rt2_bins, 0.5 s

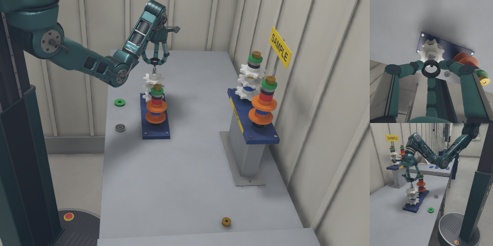R 196 520 230, 0 0 -100, 30 -96 0, 37, tips 0 -28 152, 23 13 152, -22 13 152. Base. Camera 728 -744 995, -22 75 -62, 93 35 9

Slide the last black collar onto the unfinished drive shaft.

0 128 128 96 128 128 128 218 128 128 128 128 128 128 128 128 128 128 128 128
